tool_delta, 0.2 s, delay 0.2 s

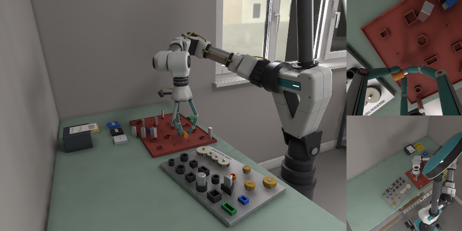R 22 402 892, 1 100 1, 60 -1 80, 20, tips 0 -18 199, 12 7 199, -15 8 199. Base. Camera 1301, -2 34 94, 100 5 0

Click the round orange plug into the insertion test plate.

R494488519501499491485t500506498i495497498m507493497 B500500500
